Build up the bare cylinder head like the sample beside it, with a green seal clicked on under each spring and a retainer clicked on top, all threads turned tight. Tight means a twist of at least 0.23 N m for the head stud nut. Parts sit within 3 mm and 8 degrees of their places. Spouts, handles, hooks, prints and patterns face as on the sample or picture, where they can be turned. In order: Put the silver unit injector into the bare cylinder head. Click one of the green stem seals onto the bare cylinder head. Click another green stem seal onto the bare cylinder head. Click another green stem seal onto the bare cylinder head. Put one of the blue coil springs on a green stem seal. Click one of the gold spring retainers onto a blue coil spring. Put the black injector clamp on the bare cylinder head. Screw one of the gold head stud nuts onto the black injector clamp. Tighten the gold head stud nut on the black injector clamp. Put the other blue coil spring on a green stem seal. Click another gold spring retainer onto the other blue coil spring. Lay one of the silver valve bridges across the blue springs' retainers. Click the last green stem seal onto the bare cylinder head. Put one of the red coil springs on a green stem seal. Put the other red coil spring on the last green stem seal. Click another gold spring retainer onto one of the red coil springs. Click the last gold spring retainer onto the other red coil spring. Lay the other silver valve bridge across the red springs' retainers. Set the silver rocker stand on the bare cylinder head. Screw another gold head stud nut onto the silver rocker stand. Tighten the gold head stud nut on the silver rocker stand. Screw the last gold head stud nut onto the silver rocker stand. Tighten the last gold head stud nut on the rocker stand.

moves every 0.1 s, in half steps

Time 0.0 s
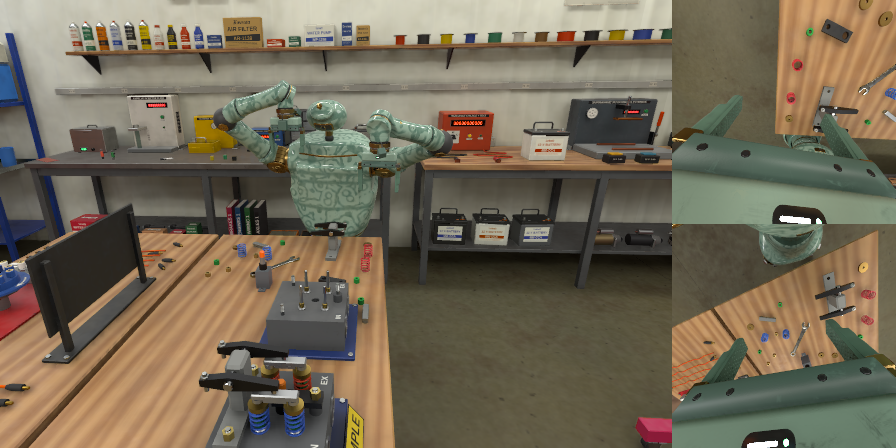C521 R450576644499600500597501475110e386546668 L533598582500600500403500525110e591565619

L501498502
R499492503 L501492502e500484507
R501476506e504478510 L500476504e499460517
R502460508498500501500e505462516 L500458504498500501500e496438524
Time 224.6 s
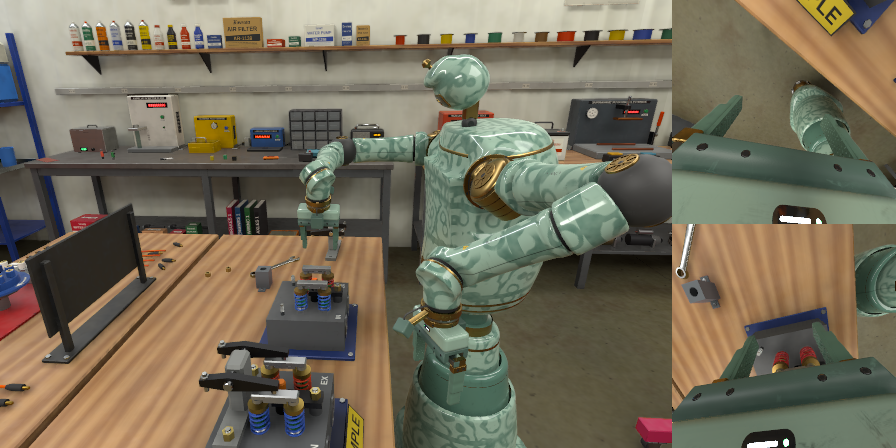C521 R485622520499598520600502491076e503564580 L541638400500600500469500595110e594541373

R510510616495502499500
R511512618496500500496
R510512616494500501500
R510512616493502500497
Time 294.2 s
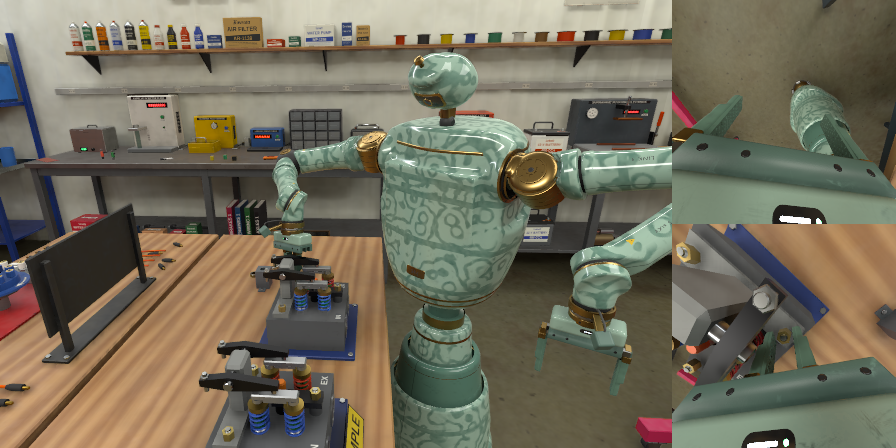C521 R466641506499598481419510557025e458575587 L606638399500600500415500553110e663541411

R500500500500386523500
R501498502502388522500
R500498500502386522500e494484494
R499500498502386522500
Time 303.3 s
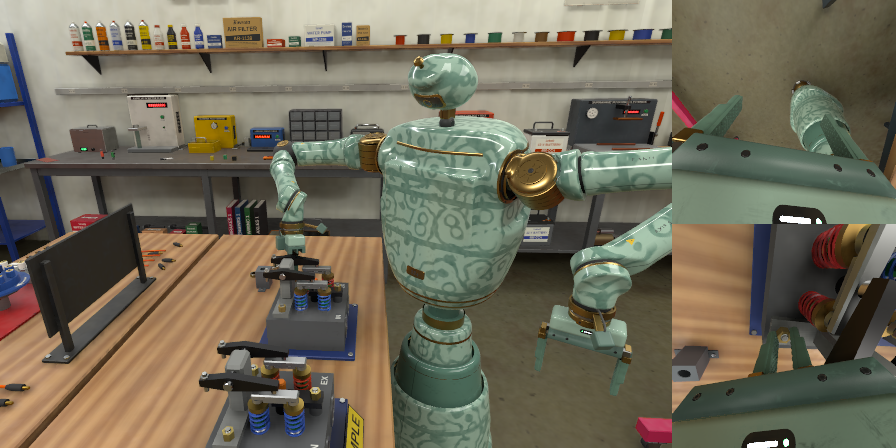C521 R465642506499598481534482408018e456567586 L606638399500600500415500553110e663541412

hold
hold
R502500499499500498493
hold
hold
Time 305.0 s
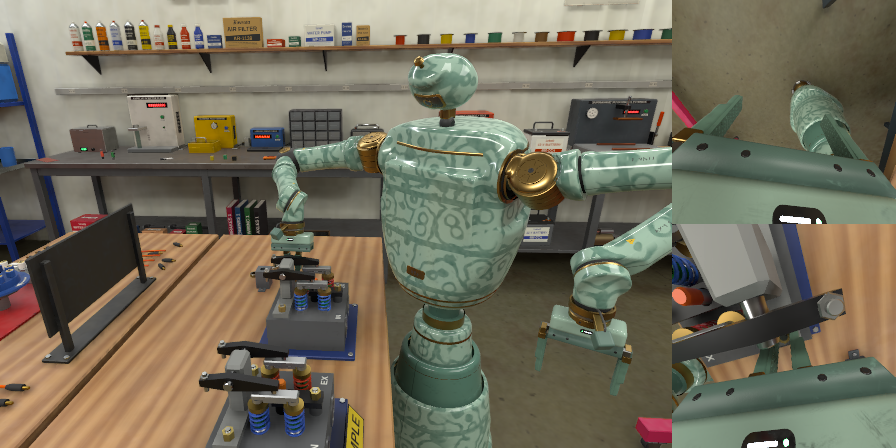C521 R466642506499598481401502517017e457574587 L606638399500600500415500553110e663541412

R499500498497614476500
R499500498497614476500
R499500498495612477500e504506502
R499502498496612479500
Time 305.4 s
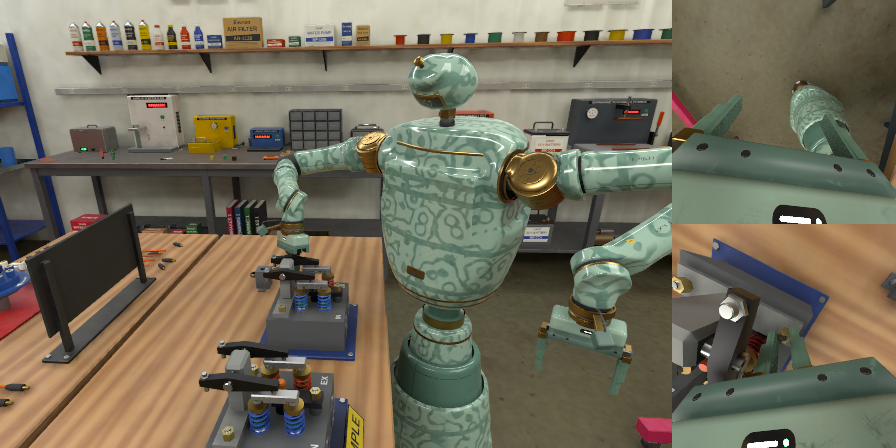C521 R466642506499598481455516588017e458576587 L606638399500600500415500553110e663541412

R499502498498614478500
R500502500497614476500
R500502500495612477500
R500502500496612479500
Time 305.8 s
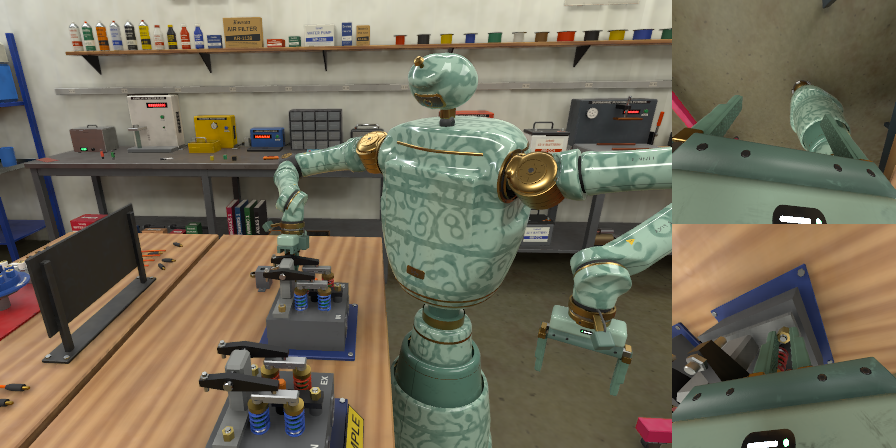C521 R466642506499598481526519595017e459578588 L606638399500600500415500553110e663541412

R499502498498612478500
R499502498497614476500e503510501
R497502499497614476500
R497502499498610478500
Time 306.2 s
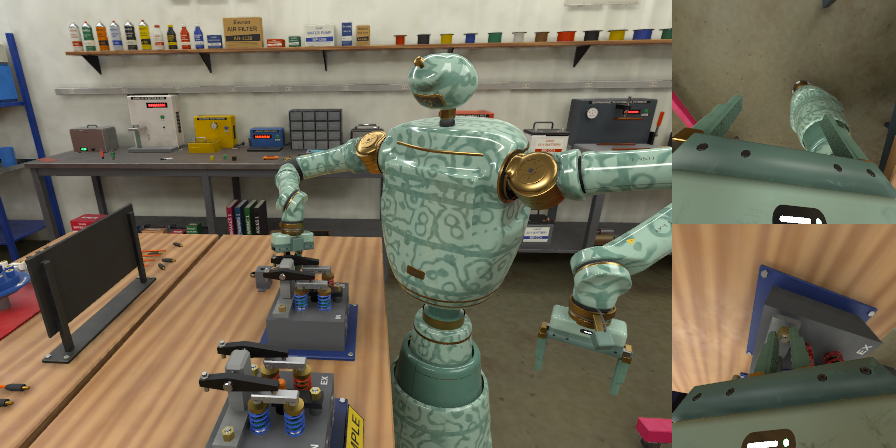C521 R466642506499598481589510545017e460581588 L606638399500600500415500553110e663541412

R497502499498594482500
R497502499499574487500
R497500499498542492500
R497500499498518497500
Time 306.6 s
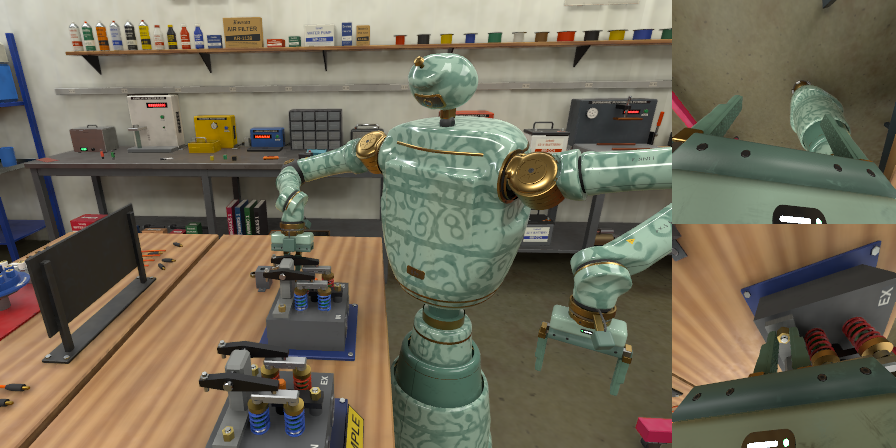C521 R466642506499598481599498484017e461583589 L606638399500600500415500553110e663541412

R500500500501494502500
hold
hold
hold
hold
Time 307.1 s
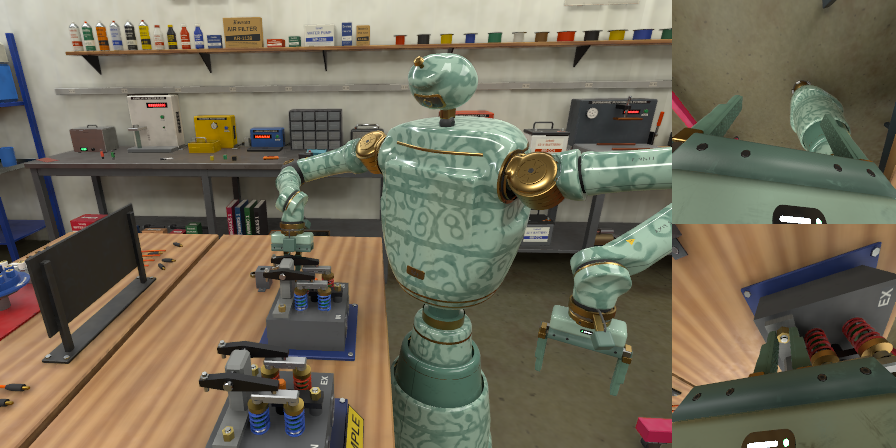C521 R466642506499598481599499487017e461583588 L606638399500600500415500553110e663541412

R500500500499512498490
R498500501500522496500e511528503
R498500501500520496500
hold
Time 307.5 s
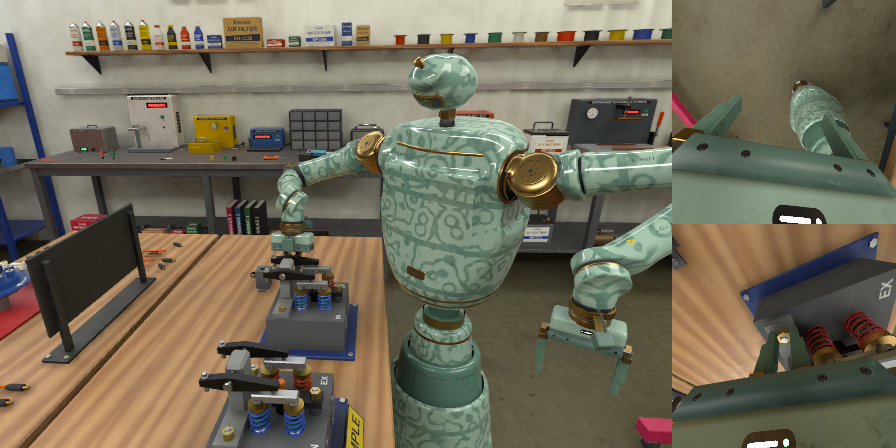C521 R466642506499598482597497478016e462587589 L606638399500600500415500553110e663541412

hold
hold
hold
hold
R498500501500502500510
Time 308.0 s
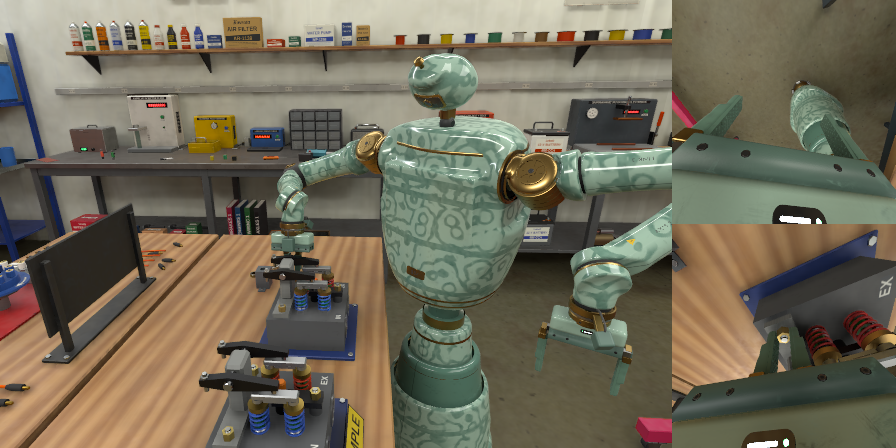C521 R466642506499598481597497477016e462587589 L606638399500600500415500553110e663541412

R498500501500502500508
hold
hold
R501488502
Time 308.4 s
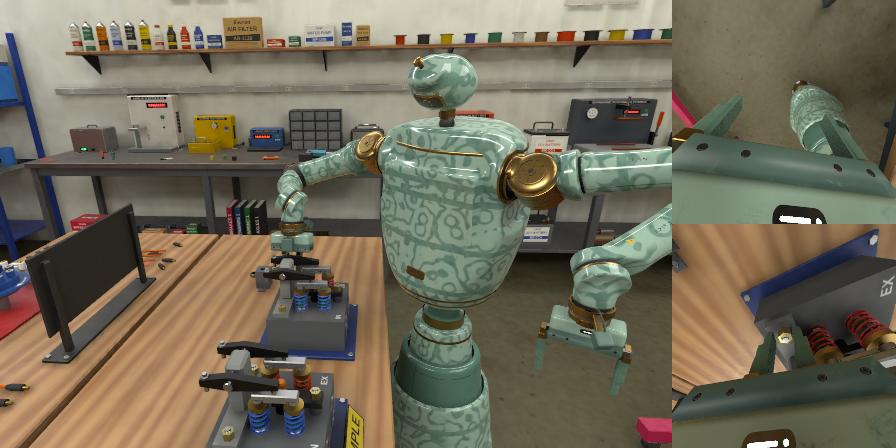C521 R465642506499598481597497476024e462587589 L606638399500600500415500553110e663541412

R501466506
R502440518500500500509
R501420539
R499410557500500500515
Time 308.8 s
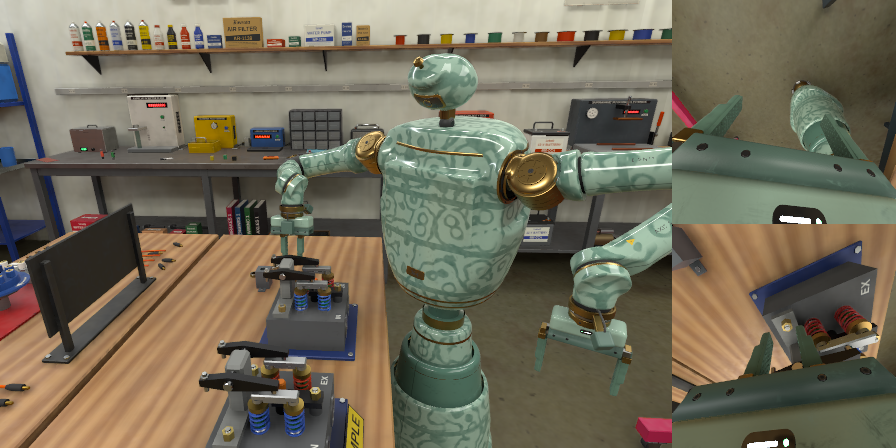C521 R465631510499598481597497476033e462580593 L606638399500600500415500553110e663541412

R500408568
R499408571500500500511
R497412572
R498424562
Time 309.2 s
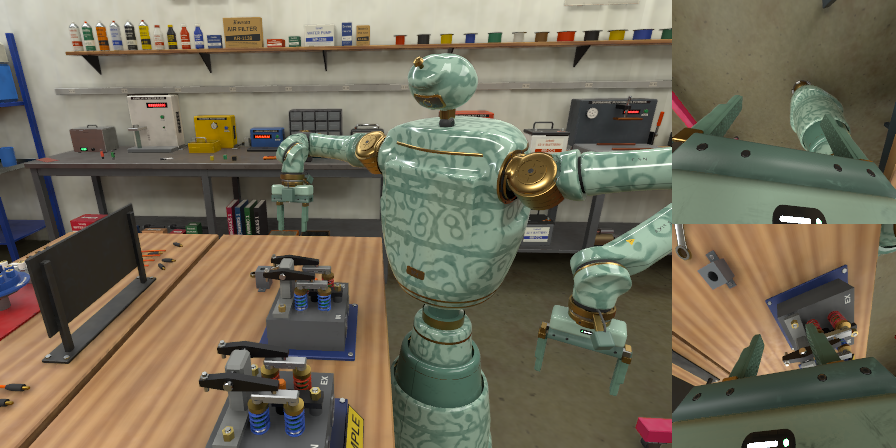C521 R465610526498598481597497476060e470562607 L606638399500600500415500553110e663541412

R499442548
R498466532
R498484515
R499496503
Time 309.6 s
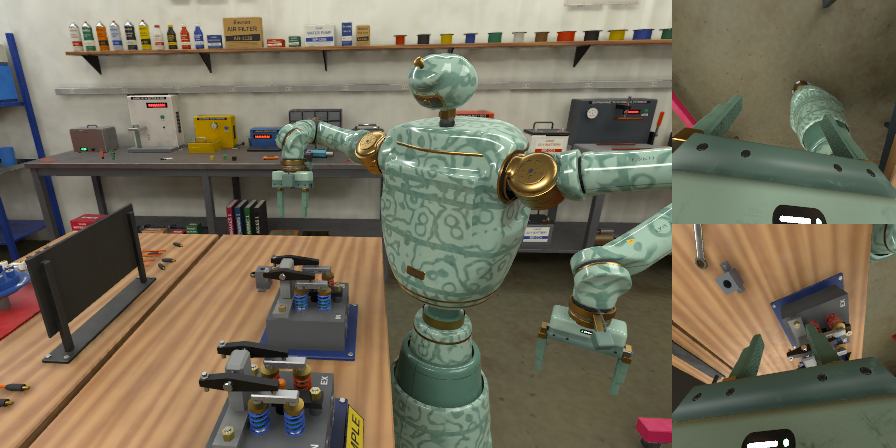C521 R465603531498598481597497476060e477551613 L606638399500600500415500553110e663541412

hold
hold
hold
hold
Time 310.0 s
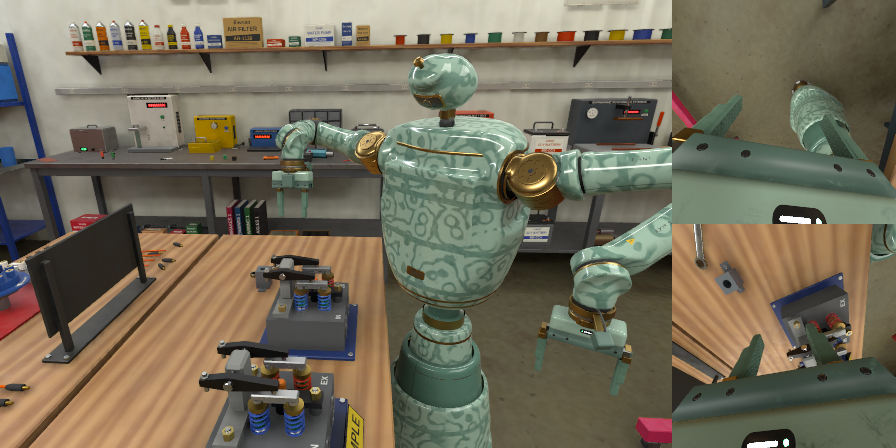C521 R464604531499598481597497476060e477552613 L606638399500600500415500553110e663541412

hold
hold
hold
hold
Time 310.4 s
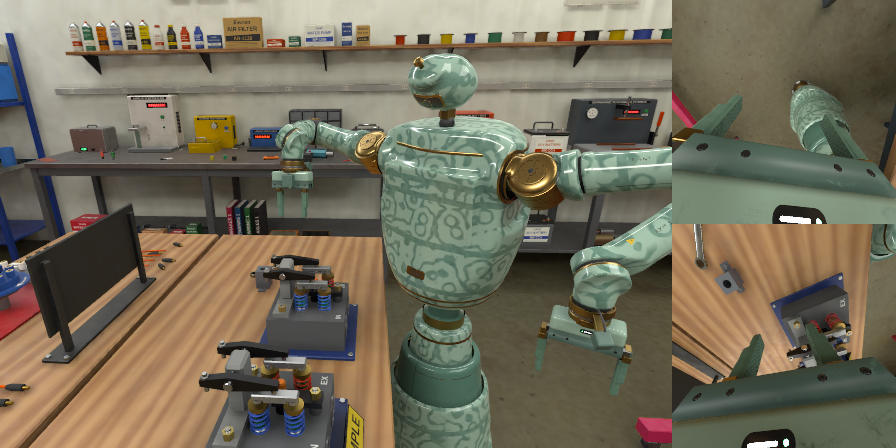C521 R464604531499598481597497476060e477552613 L606638399500600500415500553110e663541412

done
